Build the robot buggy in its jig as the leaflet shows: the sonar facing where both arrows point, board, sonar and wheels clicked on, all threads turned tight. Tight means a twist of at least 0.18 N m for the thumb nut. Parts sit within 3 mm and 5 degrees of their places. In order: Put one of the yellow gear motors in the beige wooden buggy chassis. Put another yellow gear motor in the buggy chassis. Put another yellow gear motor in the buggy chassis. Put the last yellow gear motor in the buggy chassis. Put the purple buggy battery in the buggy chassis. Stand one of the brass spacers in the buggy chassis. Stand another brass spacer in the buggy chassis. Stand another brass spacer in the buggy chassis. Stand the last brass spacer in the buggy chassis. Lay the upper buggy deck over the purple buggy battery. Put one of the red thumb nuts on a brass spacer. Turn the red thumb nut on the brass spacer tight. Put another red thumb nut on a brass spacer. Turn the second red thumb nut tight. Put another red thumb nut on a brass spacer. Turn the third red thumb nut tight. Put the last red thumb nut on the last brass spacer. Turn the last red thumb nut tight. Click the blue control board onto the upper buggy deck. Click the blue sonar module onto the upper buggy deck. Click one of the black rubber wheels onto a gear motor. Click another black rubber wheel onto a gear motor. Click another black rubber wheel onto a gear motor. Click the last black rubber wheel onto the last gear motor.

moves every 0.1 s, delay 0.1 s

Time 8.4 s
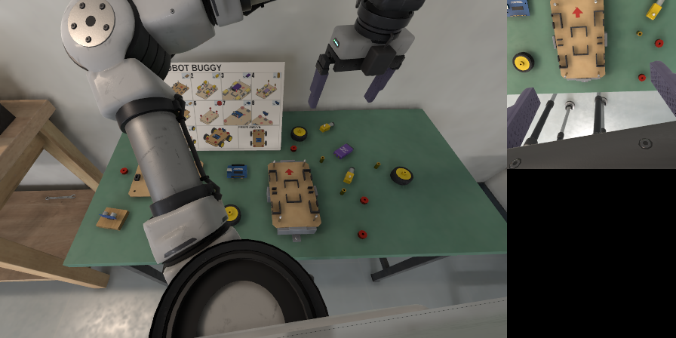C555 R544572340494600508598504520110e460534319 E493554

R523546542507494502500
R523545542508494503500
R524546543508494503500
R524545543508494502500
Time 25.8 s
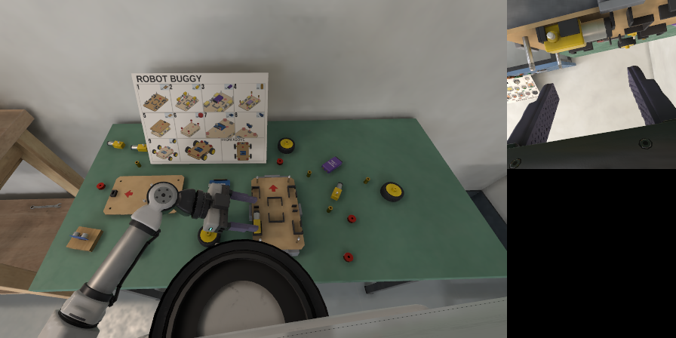C555 R503633307591541501499500600069e420613221 E493554

R541492525504509511500
R546496528504511512500
R548500529504511513500
R548504530505512513500
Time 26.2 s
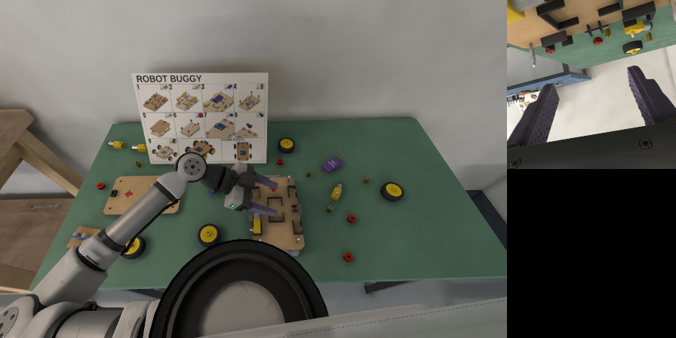C555 R517629316584553492511497599069e413607250 E493554

R548509529505512513500
R548513530504512513500
R548518530503512513500
R547522531503512512500
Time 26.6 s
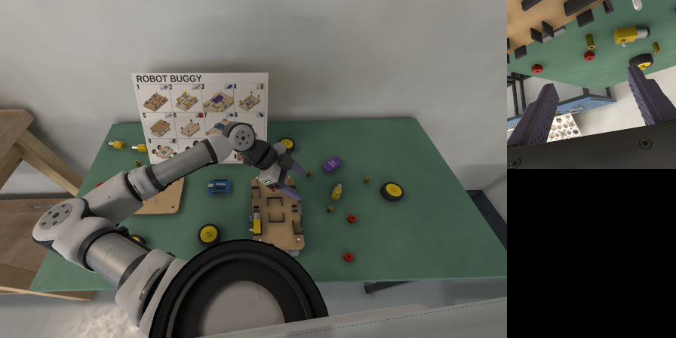C555 R537632327571568482529495596069e421597287 E493554

R544524529503512511500
R539525526502511510500
R530522520502509508500
R520516514501506506500
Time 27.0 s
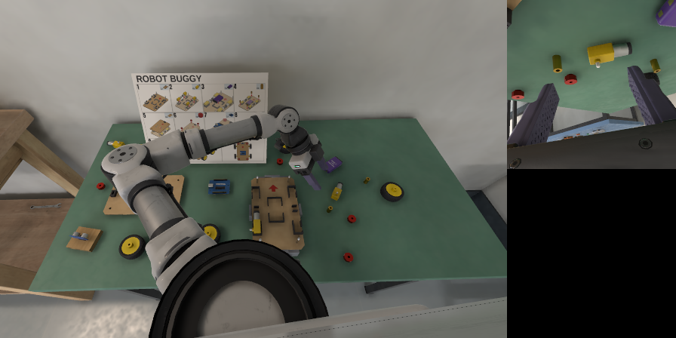C555 R554640339556579473545498589069e441593314 E493554

R510509508
hold
R500502501501500500500
hold
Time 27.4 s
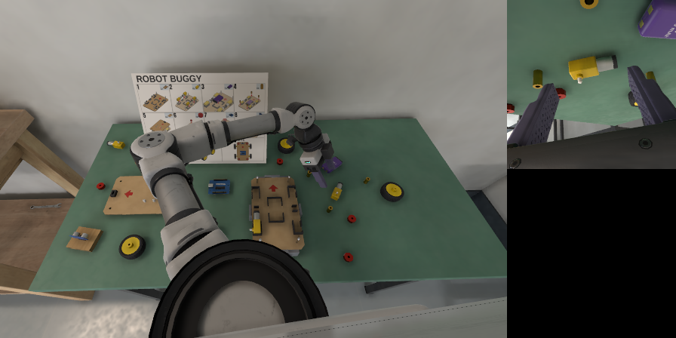C555 R560645342550581471550500587069e450592321 E493554

hold
R502504498
R505508497
R510516494
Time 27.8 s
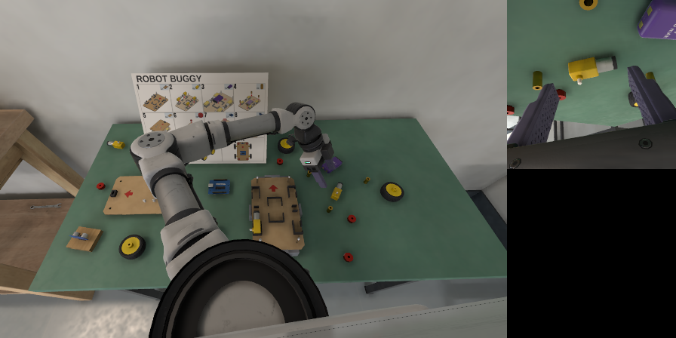C555 R560645342550582471550500586069e450592321 E493554

R514522492500500501500
R515524491
R513521492
R509515495
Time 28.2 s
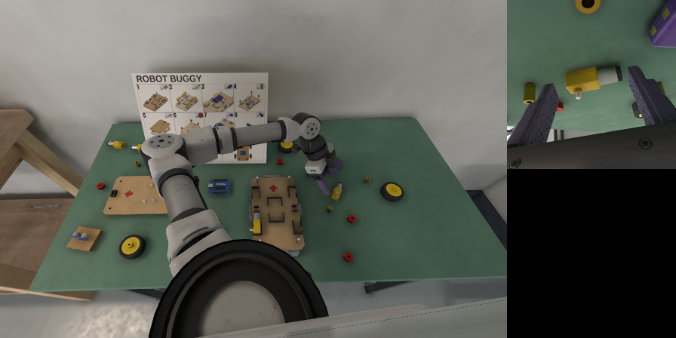C555 R565653339549582471550500586069e453596322 E493554

R505509497
R502504499
hold
hold
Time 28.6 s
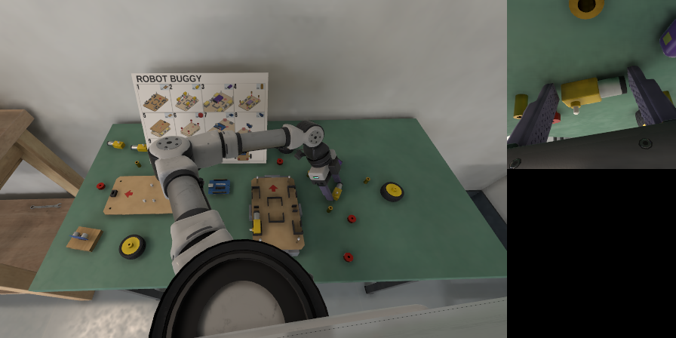C555 R568657338549582471550500586069e455598323 E493554

R500500500
hold
R500500500500500500490
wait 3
R500497500
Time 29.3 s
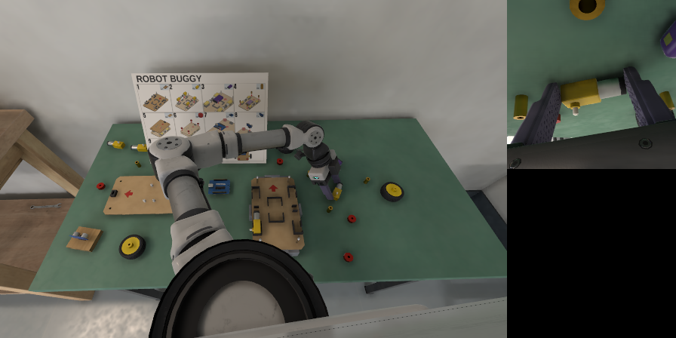C555 R568657338549582471550500586062e455598323 E493554

R501493500
R500484500
R499475499500500501500
R495471496500499505500
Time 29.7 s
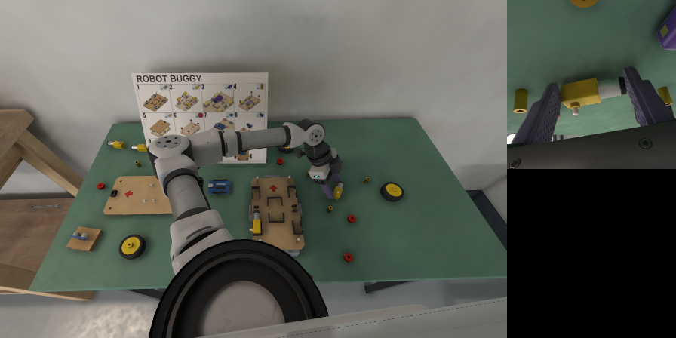C555 R568654338549582471550500586062e455596323 E493554

R491474491499497511500
R485480486500496518500
R479484482500494524500
R474487478501493528500
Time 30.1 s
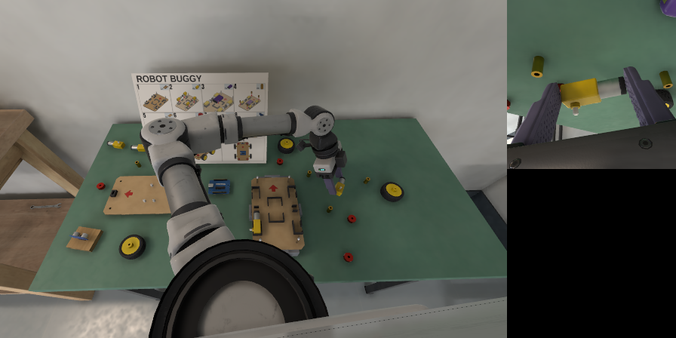C555 R564644335538588472547507588062e456584326 E493554

R472488476502492530500
R472490476504491531500
R472492477506491531500
R472494477507491531500
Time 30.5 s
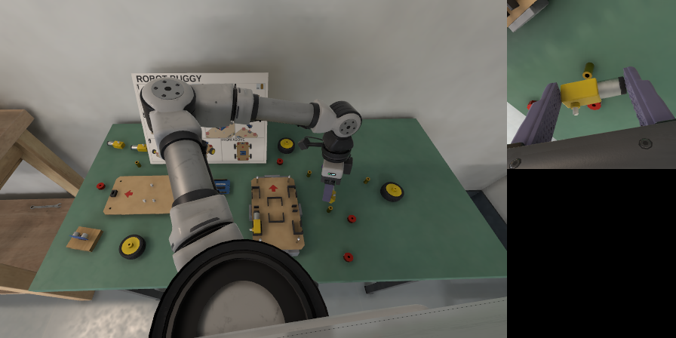C555 R554640326504597478531520593062e464564329 E493554

R471495477508491531500
R472497476510491530500
R472498477512492530500
R474500478512493528500
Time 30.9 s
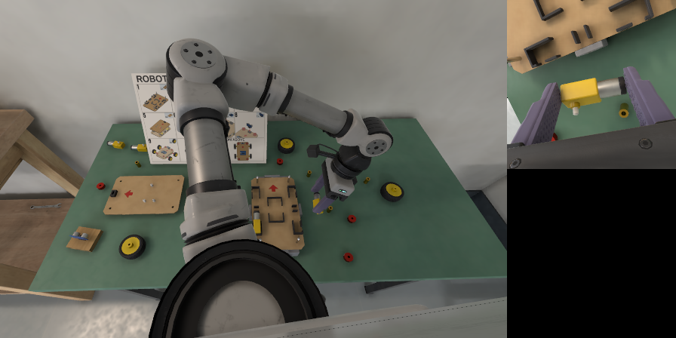C555 R542638316465593487510518598062e479551331 E493554

R477501481511494525500
R482502484509496519500
R488502489507497513500
R493501494504499507500
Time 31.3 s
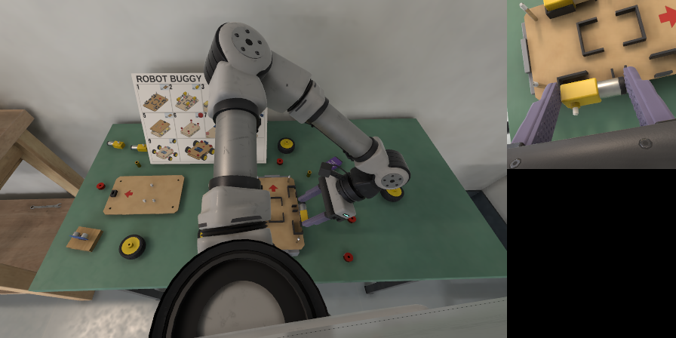C555 R533638309437577496498504600062e495547332 E493554

hold
R499500500500500501500
hold
hold
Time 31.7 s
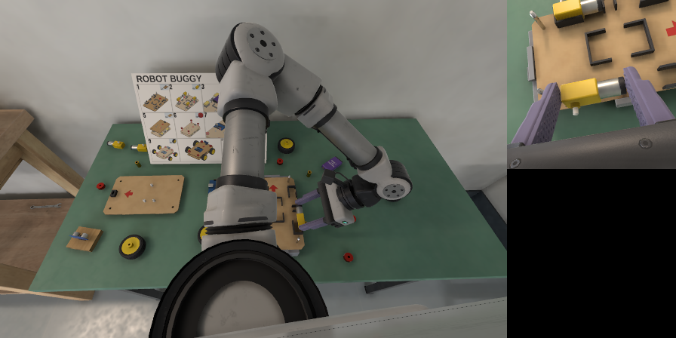C555 R531638307432573498497500600062e499547332 E493554

R500502499
R499504499
R498506498499499501500
R497506498
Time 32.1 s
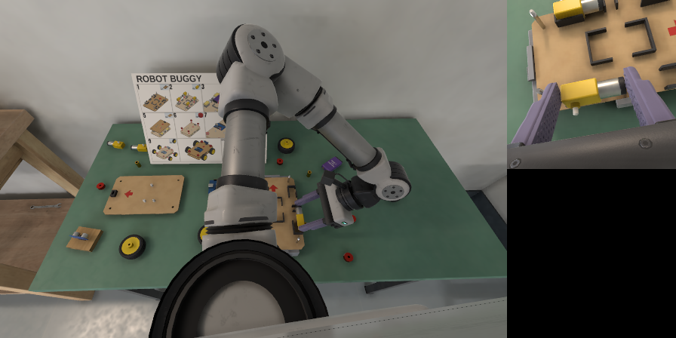C555 R531639307432573498497500600062e499548332 E493554

R496505498
R496504498
R497503498
hold
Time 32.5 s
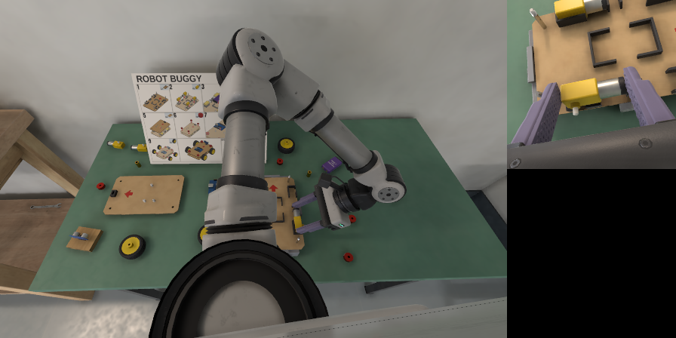C555 R530641306431572497496501600062e499549333 E493554

hold
hold
R500501500500500501500
R500501500500500503500
R501502500500500505500
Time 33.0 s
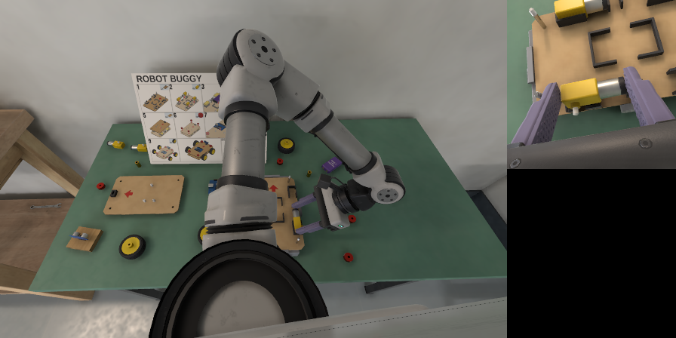C555 R529642306430572497496500600062e499550333 E493554

R501503500500500507500
R502504500500500508500
R502504500500500508500
R502504500500500508500
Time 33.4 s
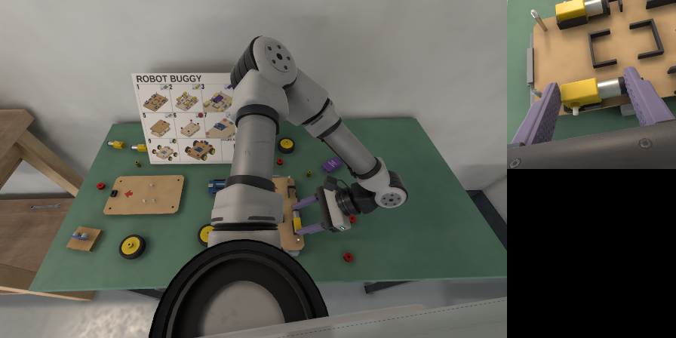C555 R530643306424565497496500600062e505552333 E493554

R502503500500500508500
R502502500500500506500
R501502500500500504500
hold
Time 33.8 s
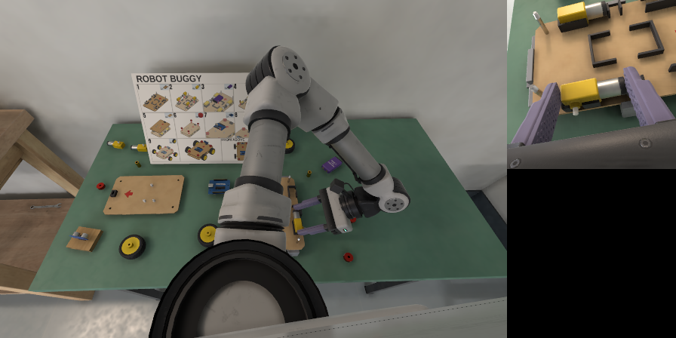C555 R531644306418557497496500600062e511556333 E493554

hold
hold
R500501500500499499507
hold
hold
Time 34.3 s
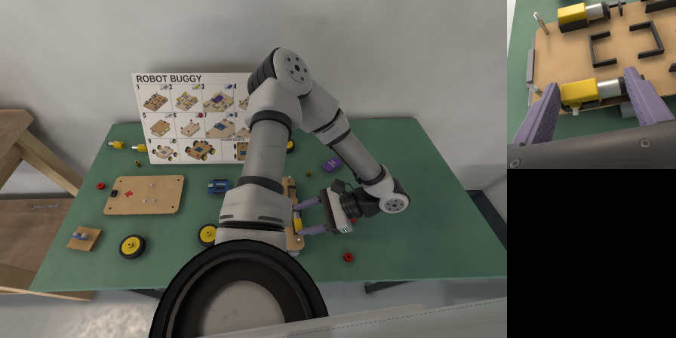C555 R531644306417556497496500600062e512557334 E493554

R500500500500500500500
hold
hold
R501497500
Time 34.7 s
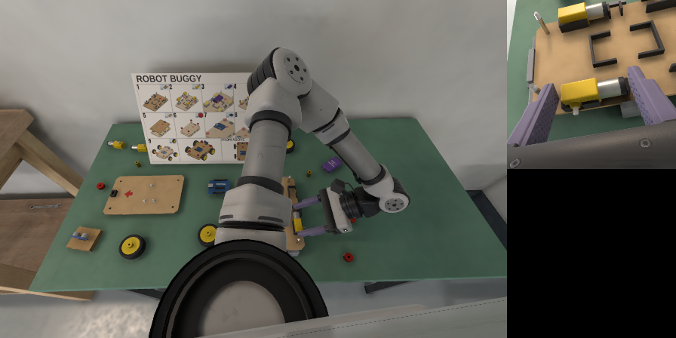C555 R531644306417556497496500600069e512557334 E493554

R502492500
R505483500
R507473500
R508471500
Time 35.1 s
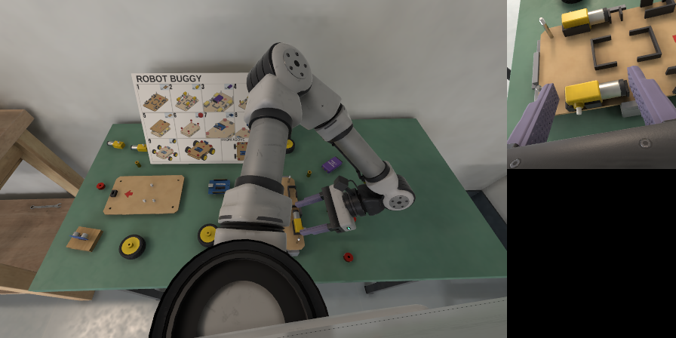C555 R532640306417556497496500600069e512555333 E493554

R506477500
R503487500
hold
R500499500
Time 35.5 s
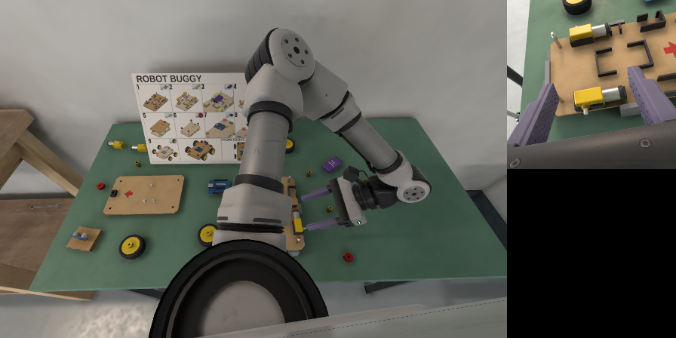C555 R534632306417556497496500600069e511549332 E493554

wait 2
B500502500
B501507500
B502516500
B503524500
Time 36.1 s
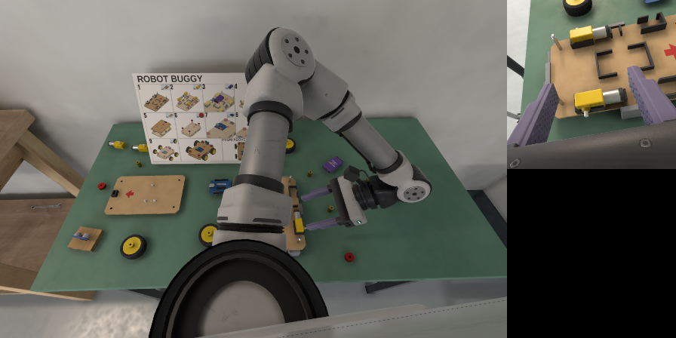C555 R533632306417556497496500600069e511549331 E493554

B504532500
B505537499
B505541499
B505541499
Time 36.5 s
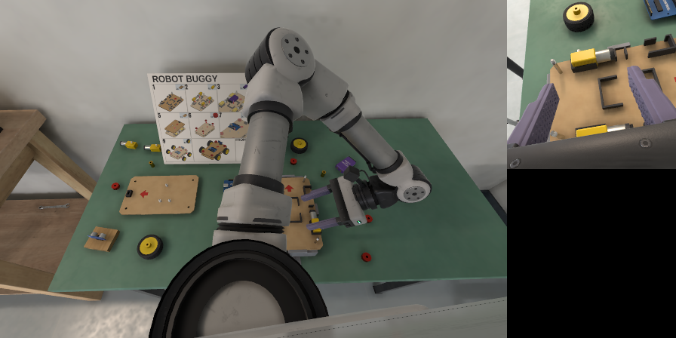C554 R531630309417556497496500600069e510547334 E493554

B505541500
B505538500
B505533500
B504527499
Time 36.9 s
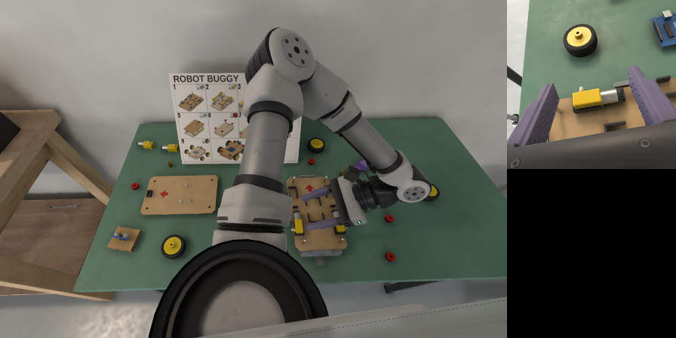C555 R529631309417556497497500600069e508548335 E493554

B503519499
B501511500
hold
hold
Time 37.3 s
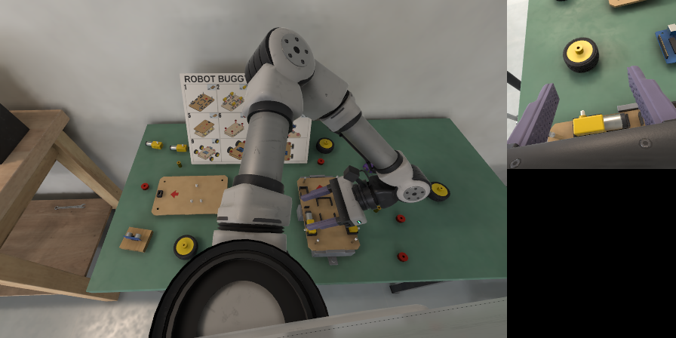C554 R531633309417556497496500600069e509550334 E493554

hold
hold
hold
R494499503502500499500
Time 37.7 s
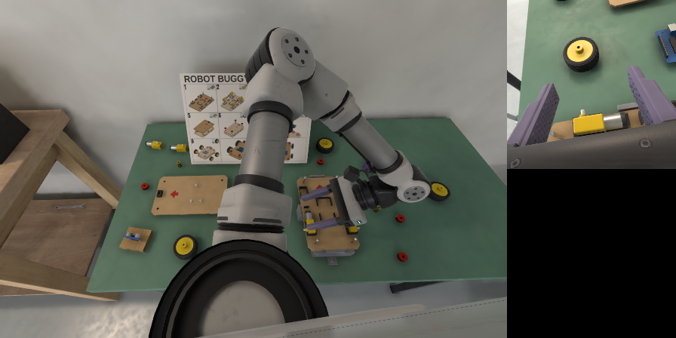C554 R531633309417556497496500600069e509550334 E493554

R487498507505499498500
R475497514510498495500
R464496519513497492500
R453496525517496490500e437478491
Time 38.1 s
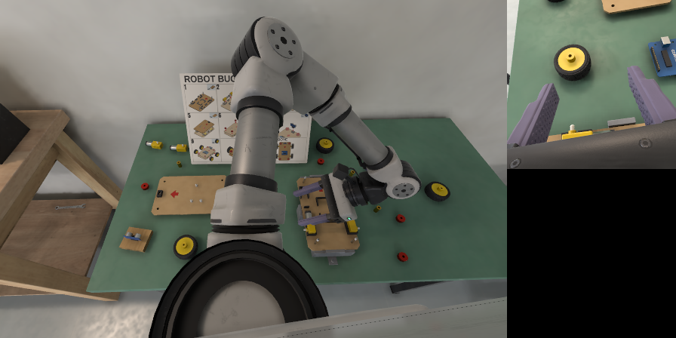C554 R525632313420560501494491599069e503546334 E493554

R447496528519494488500e420490488
R445497530520493487500e411496481
R445498530519493486500e408502472
R445499530518493486500e410506462
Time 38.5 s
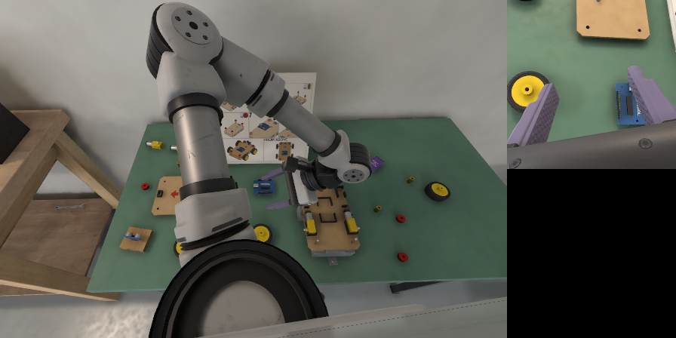C554 R504630324431571512482468593069e474540328 E493554

R444500530518493486500e411510452
R444501530518492485500e417513442
R445502530517492484500e423521434
R445503530516491484500e434519429
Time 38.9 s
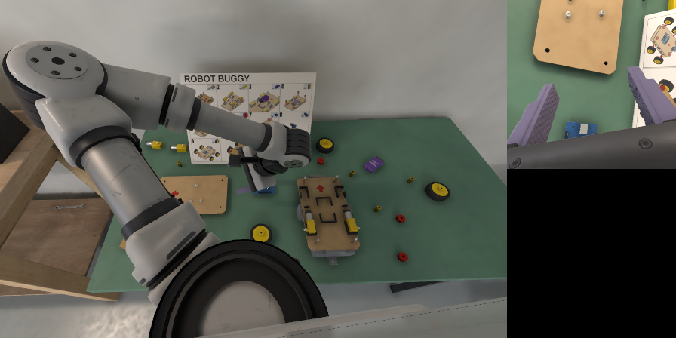C554 R482630336445580523464452580069e439543310 E493554

R445505531515491483500
R445506531515491482500
R445507530514490482500
R445508530513490481500
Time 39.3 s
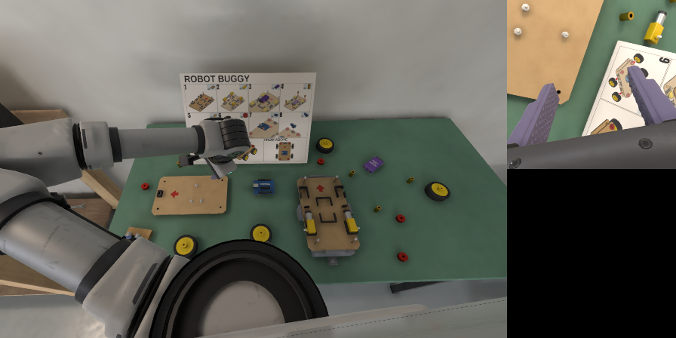C554 R460632348461585534443448564069e416551282 E493554

R445509531512490481500
R445511531511490480500
R445512530510490480500
R446513530510490479500
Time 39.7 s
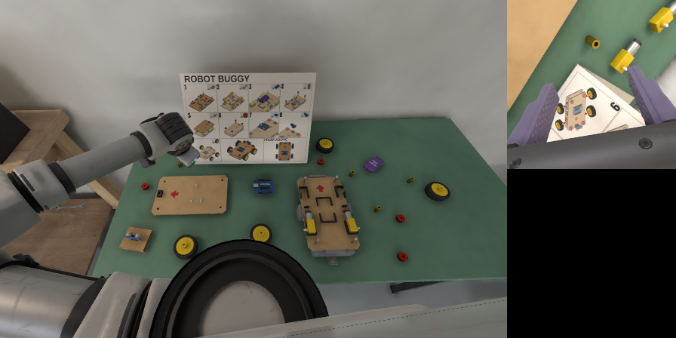C554 R438636360478587543422457546069e408562260 E493554

R446513530509490478500
R446515531508490478500
R446516530506490478500
R451516528505491480500
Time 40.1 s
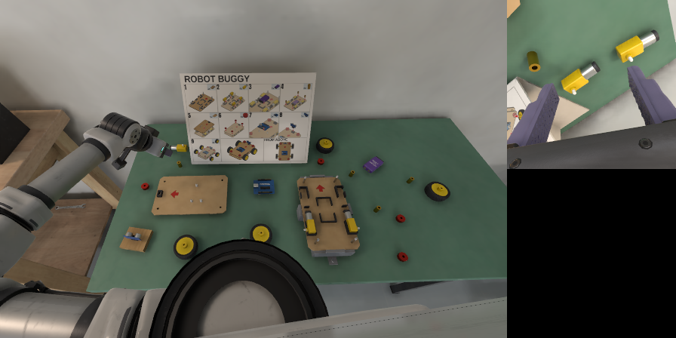C554 R416641371497586552407478530069e406575253 E493554

R458514524504492483500
R471511518503494487500
R482507512502496491500
R493504507
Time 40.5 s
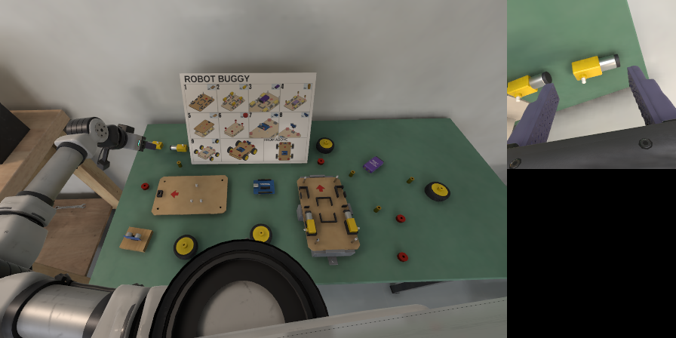C554 R401645379510582556402498520069e406587257 E493554

hold
hold
hold
hold
R501504502
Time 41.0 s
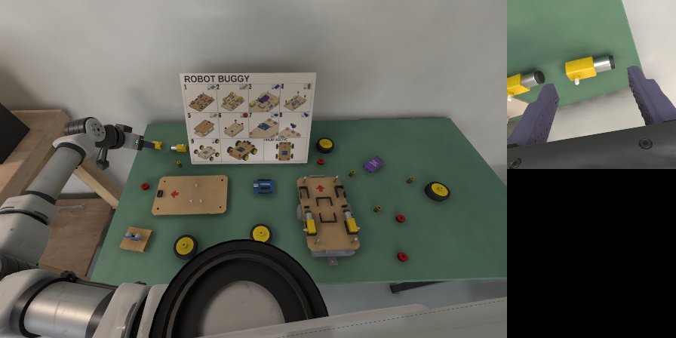C554 R400646380511582556402500520069e407589259 E493554

R502508505
R504516510
R505522514
R505524514
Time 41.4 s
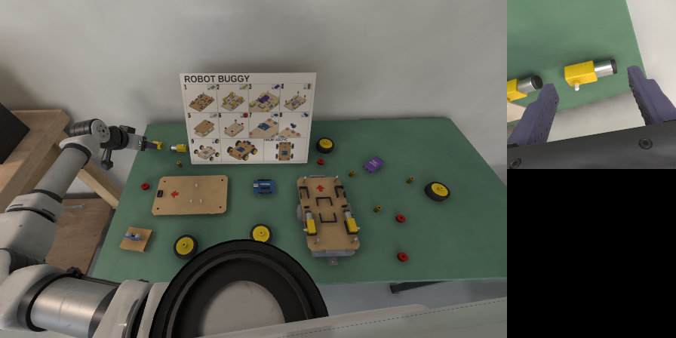C554 R401650383511582556402500520069e407591261 E493554

R504521513
R502514509
R502509507
hold
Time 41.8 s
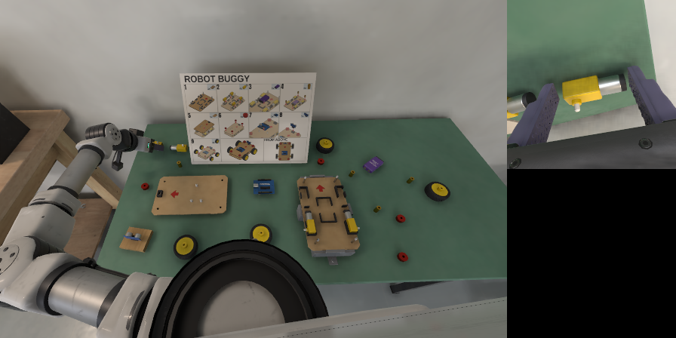C554 R402658388511582556402500520069e409595267 E493554

hold
R500500500
hold
hold
R500500500500500500490
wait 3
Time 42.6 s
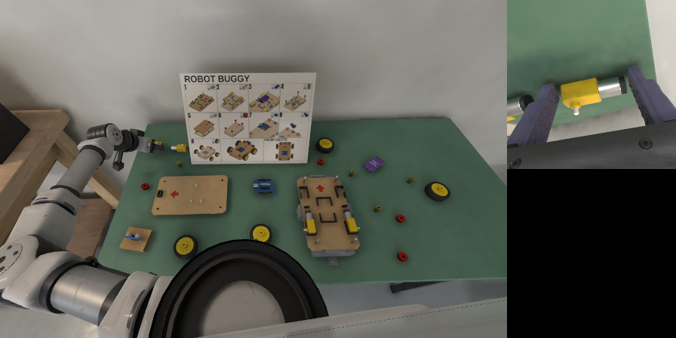C554 R402658388511582556402500520067e409596267 E493554

hold
hold
R500497500
R500492500
R501483500
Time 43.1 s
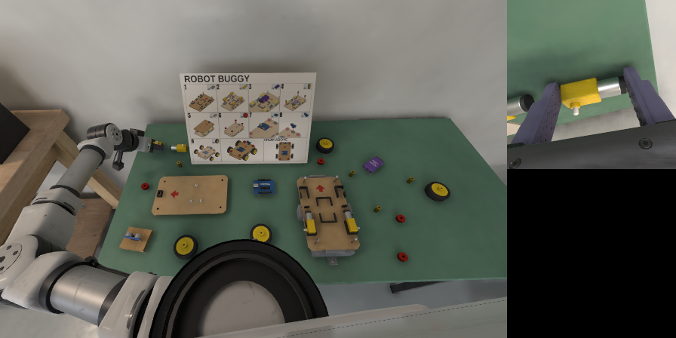C554 R402658388511582556402500520062e409595267 E493554

R503474499500499499500
R510469496498497496500
R520470491496494492500
R533472485495491488500
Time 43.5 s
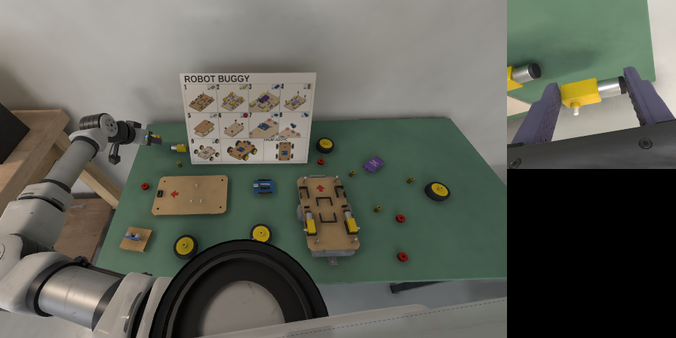C554 R405648387512582555401504517062e408590266 E493554

R546473480493488484500
R554474477491486482500
R558476475489485481500e498487490
R559480474488484481500e498488491
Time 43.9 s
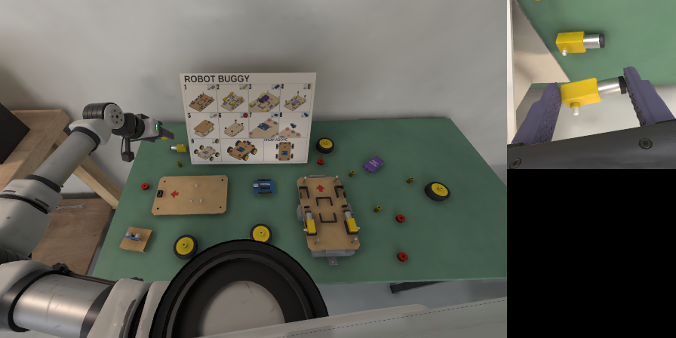C554 R423637379521584550403525498062e406583261 E493554

R560482474487484481500e499487494
R560485474487484481500e499487496
R559484475487484482500
R559490474486484482500
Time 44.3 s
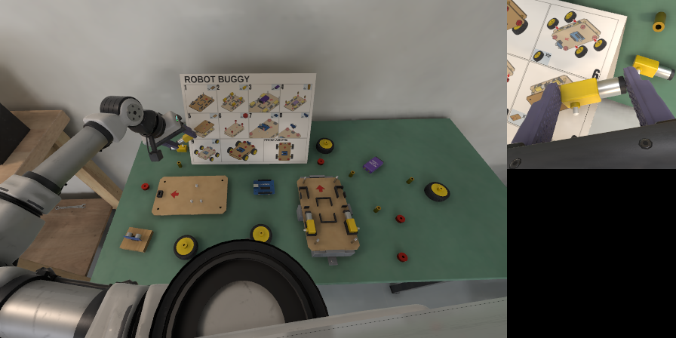C554 R446628365532585542416545471062e406576254 E493554

R559491475485484483500
R560493474484484484500
R560496474483484485500
R559499474483484485500
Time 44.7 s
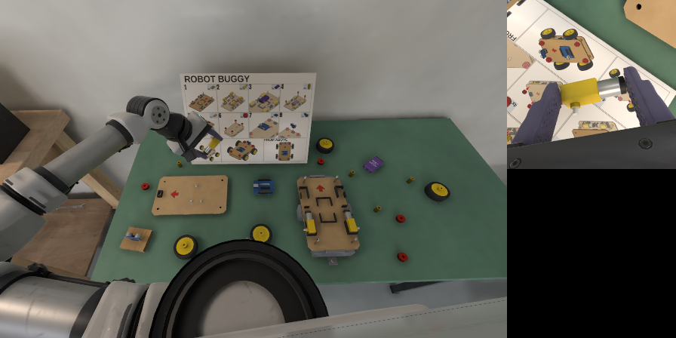C554 R470627359542585532436553444062e406573258 E493554

R558501474482484485500
R558503474482485486500
R558505474481485487500
R559509474481485488500
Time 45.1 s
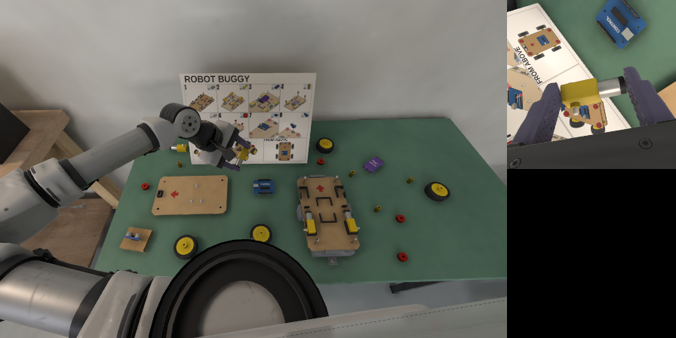C554 R493627348553582522461547421062e407569264 E493554

R558511474480485489500e508498531
R558514474480485490500e509501534
R558516474479486490500e513502539
R555518475480487491500e516502541
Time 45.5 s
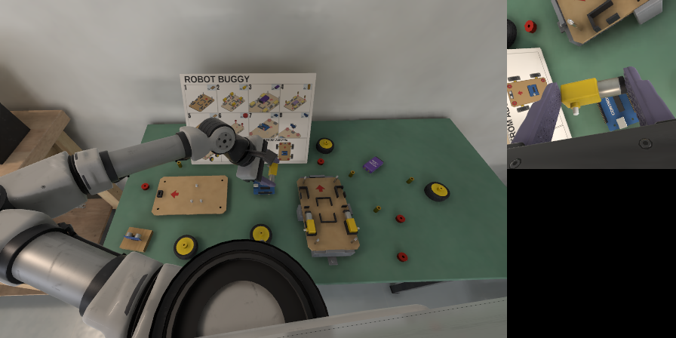C554 R516631335561578512486526405062e410566272 E493554

R549517478481488492500e517505539
R538514482485490494500e513505530
R526510488490493496500
R514506494495497498500
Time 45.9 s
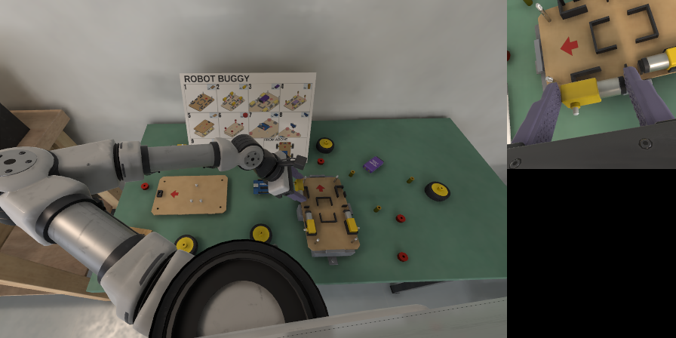C554 R535638330568574503501503400062e416569291 E493554

hold
R501501500499500500500
hold
hold
